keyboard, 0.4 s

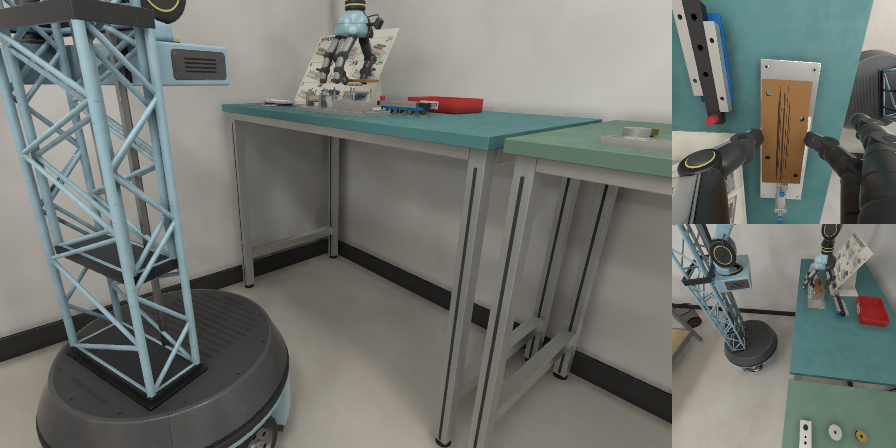R 55 -7 1265, 1 100 0, -76 1 -65, 52, tips 0 -39 176, 30 95 176, 0 36 178, -30 95 176. Base. Camera 951, 0 35 94, 100 -1 0

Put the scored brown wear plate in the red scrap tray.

> d90 r14 w36 q10 x15
